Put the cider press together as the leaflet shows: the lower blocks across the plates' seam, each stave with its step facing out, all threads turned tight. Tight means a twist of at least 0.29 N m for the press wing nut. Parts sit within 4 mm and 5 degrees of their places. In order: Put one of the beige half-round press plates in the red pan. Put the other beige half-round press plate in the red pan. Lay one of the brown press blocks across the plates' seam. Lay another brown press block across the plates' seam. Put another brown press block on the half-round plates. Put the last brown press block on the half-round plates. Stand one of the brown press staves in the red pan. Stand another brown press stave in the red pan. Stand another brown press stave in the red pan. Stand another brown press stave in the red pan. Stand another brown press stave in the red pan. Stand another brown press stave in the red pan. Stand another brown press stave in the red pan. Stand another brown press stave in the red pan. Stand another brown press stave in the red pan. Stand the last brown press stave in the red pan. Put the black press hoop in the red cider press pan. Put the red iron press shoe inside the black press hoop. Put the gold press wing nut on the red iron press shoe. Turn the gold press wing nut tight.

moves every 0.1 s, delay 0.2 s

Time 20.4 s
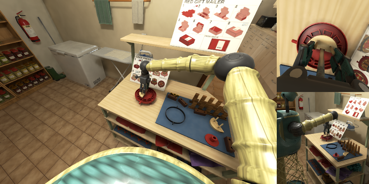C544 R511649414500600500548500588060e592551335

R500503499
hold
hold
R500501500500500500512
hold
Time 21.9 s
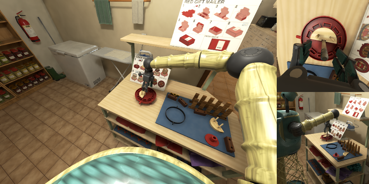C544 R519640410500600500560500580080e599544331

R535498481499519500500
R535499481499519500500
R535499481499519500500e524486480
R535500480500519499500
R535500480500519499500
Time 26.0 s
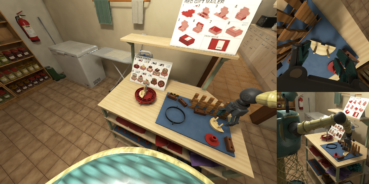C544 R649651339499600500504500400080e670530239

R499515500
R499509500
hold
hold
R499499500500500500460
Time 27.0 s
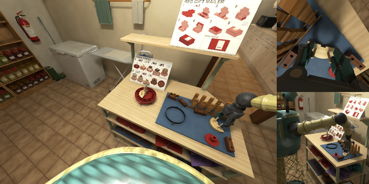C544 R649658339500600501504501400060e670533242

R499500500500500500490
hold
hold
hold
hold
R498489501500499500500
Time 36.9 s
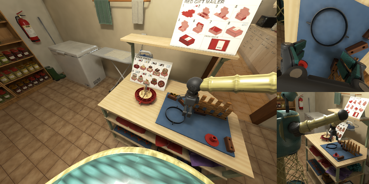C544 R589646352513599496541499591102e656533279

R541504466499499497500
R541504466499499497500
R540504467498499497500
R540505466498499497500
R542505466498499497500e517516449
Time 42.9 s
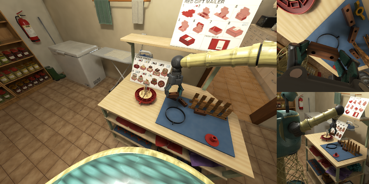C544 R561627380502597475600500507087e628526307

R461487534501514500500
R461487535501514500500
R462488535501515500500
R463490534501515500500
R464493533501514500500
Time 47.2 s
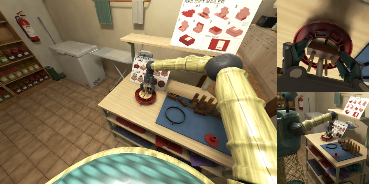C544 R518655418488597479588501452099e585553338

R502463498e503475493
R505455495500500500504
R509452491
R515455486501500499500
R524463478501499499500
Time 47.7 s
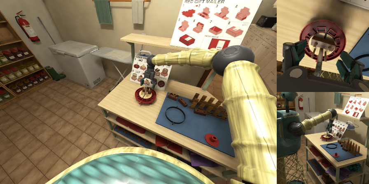C544 R519640417488597480588501452099e587543335

R530474471501498499500
R536487468502498499500
R539498467502498499500
R540507468502498499500
R541513470502498498500
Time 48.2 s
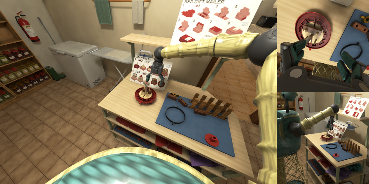C544 R530623407490598483589501454103e604526322

R542515471
R542515472501499499500
R543515473502498499500e530495474
R543515474502498498500e528496474
R542515477502498498500
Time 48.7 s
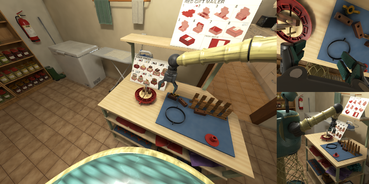C544 R553628390493599487590501457103e624522308

R543515478502498499500
R545516479502499499500
R546515480503499498500
R545515482503498498500
R545515483502498499500
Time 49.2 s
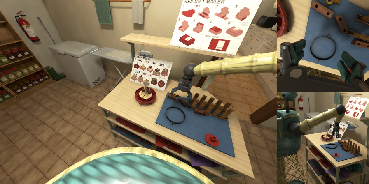C544 R580638375495600492592501460103e640523293

R547516484502498499500
R547516486503498498500
R546518487503499498500
R544520489502499499500
R541523491502499499500
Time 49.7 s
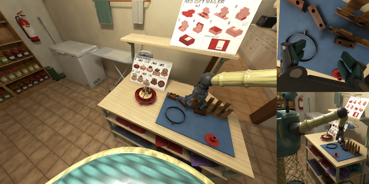C544 R606647366498600497593501463103e654527277

R535525493502499498500
R521523496501499499500
R508518498
R501510499
hold
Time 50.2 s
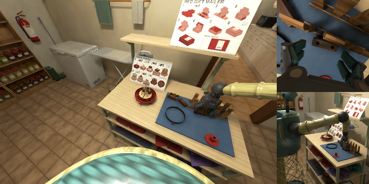C544 R626660362499600501594501465103e662535269

hold
R499499501
R499501501
R499505500
R499509500501499499500
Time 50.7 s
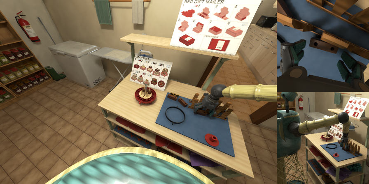C544 R626662362500600501594501465103e662536269

R499511500
R499509500
R499505500
R499501500
hold
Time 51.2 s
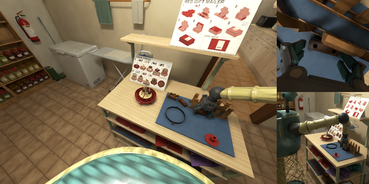C544 R626667362500600502594500466103e662538271

R500499500500500500460
R500500500500500500460
R499500500500500500460
R499500500500500500490
R499500500500500500490
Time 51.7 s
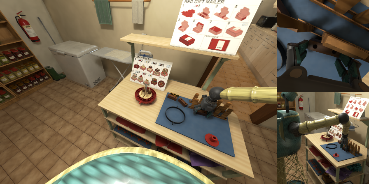C544 R626667362500600502594500466088e662538271

R499500500500500500490
hold
hold
R500500500
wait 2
R497490500
R492480501
R479473502500501500500
R465472502499502500500
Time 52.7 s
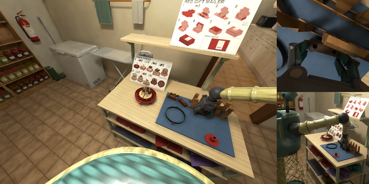C544 R626666362500600502594500466087e662538271

R456473504
R453476504500501500500
R452478506500502500500
R451480507
R451482509500502501500
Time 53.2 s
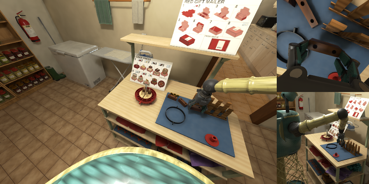C544 R610653363501600501593500464087e655527275

R450481511
R450481512500501500500
R451481513500502500500
R452482515
R453482516500502501500
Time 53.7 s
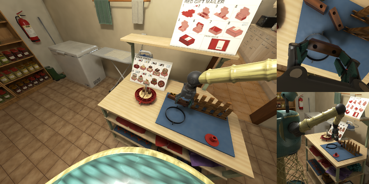C544 R580641369501600502592500461087e641519288

R453482518
R453482519500501500500
R454482520500502500500
R454482521
R456482523501502501500
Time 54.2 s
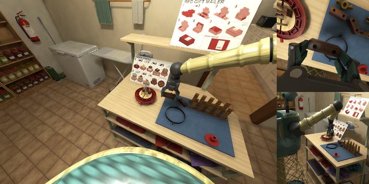C544 R553631378500600501591500458087e624513302

R456482524
R457482525501502500500
R457483526
R459488526500501500500
R463495525500502500500
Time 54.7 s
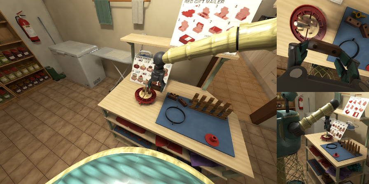C544 R528621390500600501589501455087e605511313

R471509521
R480522515
R489536508
R497542503
R500536500
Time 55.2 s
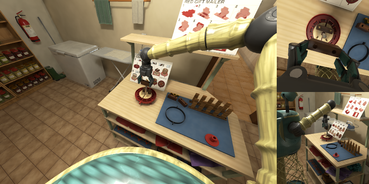C544 R510622402500600501588500453087e588517324

R501525499
R500512498
hold
R500499500
hold
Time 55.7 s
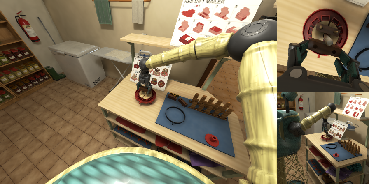C544 R509639403500600501588501453087e586525329

R500500500
R500503500
R500506500
R500508500
R500509500
R500511499
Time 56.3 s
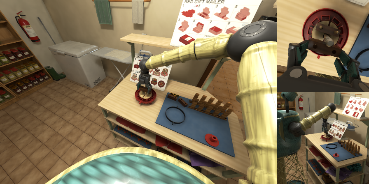C544 R509640403500600501588500453087e586526329

R500514499
R499518500
R499522500
R500522500
R500518500
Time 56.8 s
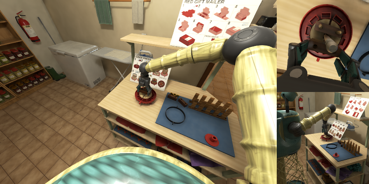C544 R509647403500600501588500453087e585530331

R500510500
hold
hold
R500500500500500500511
hold
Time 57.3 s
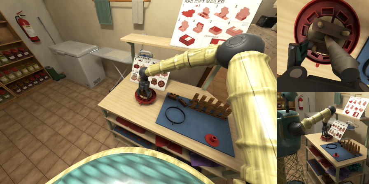C544 R509655403500600501588501453087e584535333

hold
hold
R500497499
R501488499
R502477498
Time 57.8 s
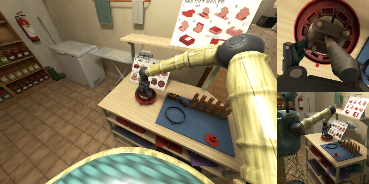C544 R509655404500600501588501453098e584535333

R508471491501501500500
R516471483502501499500
R527477476503501498500
R535484471503501498497
R542492470503502498500e528472473
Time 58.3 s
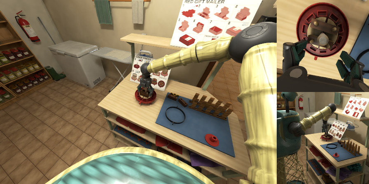C544 R513644399501600503588501452098e589525328

R547499473503502498500e527477474
R550504481503502498500
R551508489503502497500
R552512499503501497500
R552513508503501497500
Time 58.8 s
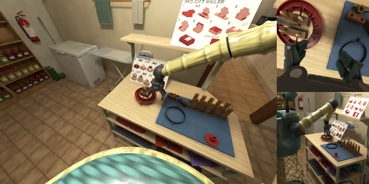C544 R537640385504599511586502449095e605511314

R548514518504502497500
R545515526504502497500
R540516532503502497500
R536516536504502497500
R530518536504501497500
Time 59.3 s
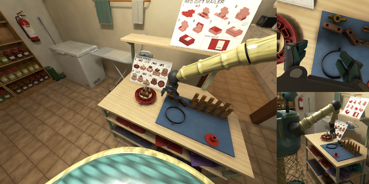C544 R562647390509598516585501447095e616515309

R524520532504501498500
R514520521
R505517510
R500510503501500499500
hold
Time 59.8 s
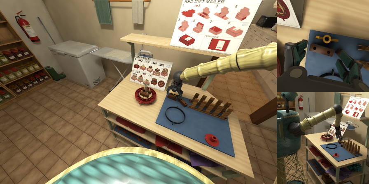C544 R580658408513597522583501445095e618527314

hold
hold
hold
hold
hold
R499500500
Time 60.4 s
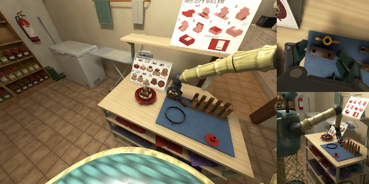C544 R580661409514596522583501445095e617528316

R499500500
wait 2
R499506500
R499513500
R500516500
R500514500
R500507499
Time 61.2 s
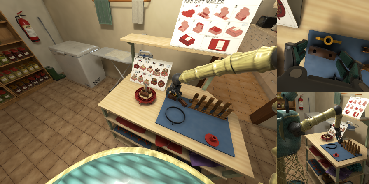C544 R580663409514596522583501444095e616530317

hold
R500499500
R500500500500500500460
R500500500500500500460
R500500500500500500460
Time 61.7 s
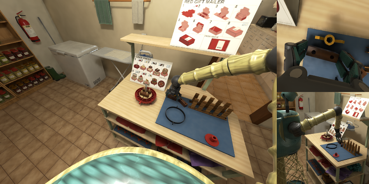C544 R580667409514596523583501445095e616532318

R500500500500500500490
R500500500500500500490
R500500500500500500490
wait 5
R499488500
R496474501500498500500
R489461501500493500500
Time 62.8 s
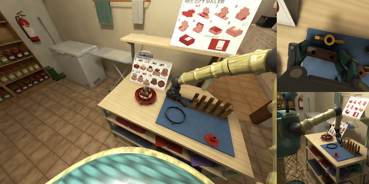C544 R580667409514596522583501445087e616532318

R481457501499488500500
R476459503499484500500
R473466504500482500500
R471472503500481500500
R471477502500481500500
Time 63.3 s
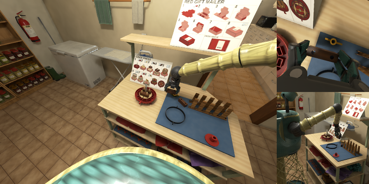C544 R571646410510596525593500463087e617523313

R472480503500481500500
R472481503500481501500
R472482503500482501500
R472484503500482500500
R471485503500481500500
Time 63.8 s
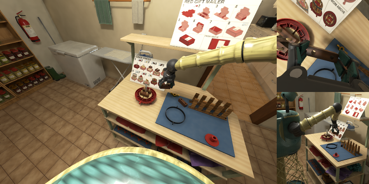C544 R555634412500596527600500498087e617521311

R471485503500481500500
R472485503500481500500
R472485503500481501500
R472485503500482501500
R472486502500482500500
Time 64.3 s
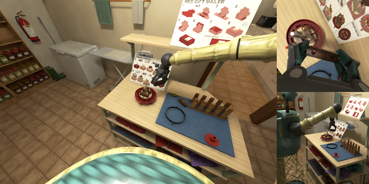C544 R540625413492596525594499534087e616523314

R472486503500481500500
R472485503500481500500
R471486502500481501500
R472488502500482500500
R472492502500481500500
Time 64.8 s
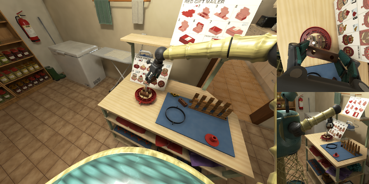C544 R526618414484597521578499563087e613527318

R472499503500482500500
R477514502500485500500
R483528501500489501500
R491542500500494501500
R498546500e496521509
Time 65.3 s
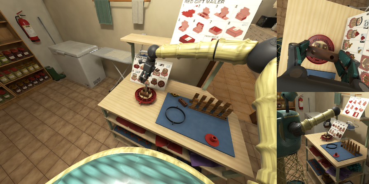C544 R510619416478597514551499586087e606534325

R500539500
R499525499
R500512499
hold
hold
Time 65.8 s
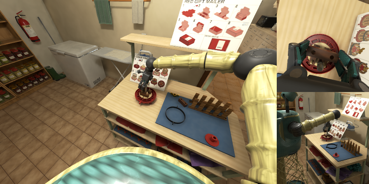C544 R509638416477596513548499588087e604545329

hold
R500503500
R500506500
R500507500
R500506500
R500507500
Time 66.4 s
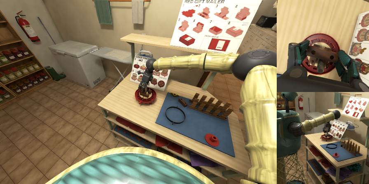C544 R509639416477596513548499588087e604546330

R500508500
R500510500
R500512500
R499508499
hold
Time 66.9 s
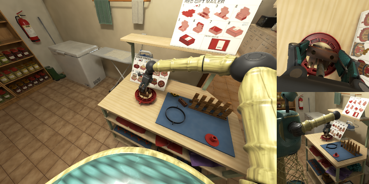C544 R509644416477596513548499588087e604548330

hold
R500500500
hold
hold
R500500500500500500511
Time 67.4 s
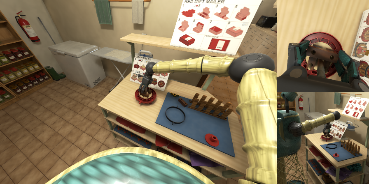C544 R509646416477596513548499588087e604550331

hold
hold
hold
hold
R500494500
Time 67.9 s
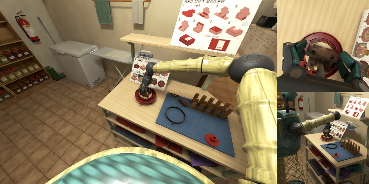C544 R509647416477596513548500588099e604550331

R501485500500499499500
R510482497499497498500
R521486494498494497500
R534491492498491495500
R543497489497487494500
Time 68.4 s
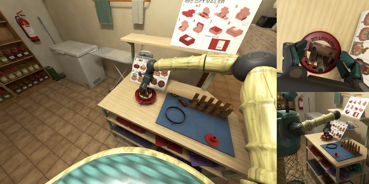C544 R512641415479597512545499589099e605547330

R547501487497486493500
R549505487497486492497
R549507487498485492500
R549508487498485491500
R549508487498486491500
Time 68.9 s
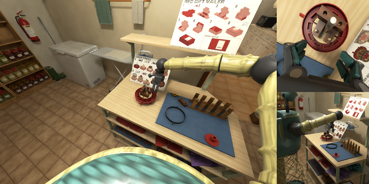C544 R537641409489599504522499598096e617545323

R549508487499486491500
R550508487500486491500
R549507488500486492500
R548508488500485492500
R548510488501485491500
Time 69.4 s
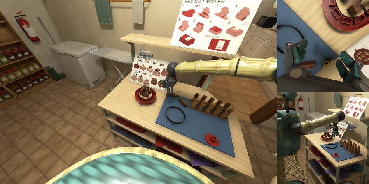C544 R562645402504600502497498600096e629544314

R548511488501486491500
R547512488502487492500
R543515489502488493500
R537519491502489494500
R525520494502492496500
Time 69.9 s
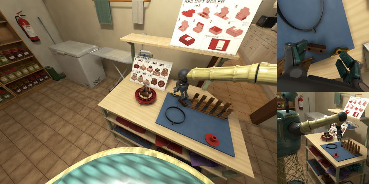C544 R588651396518598507469499595096e640543303

R511519497501497498500
R502513499
R500505499500500499500
hold
hold
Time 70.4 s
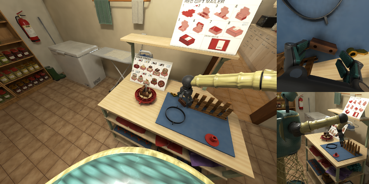C544 R600661393523597512458499591096e645546299

R499501501
R499507501
R498513500
R499515499
R500513499
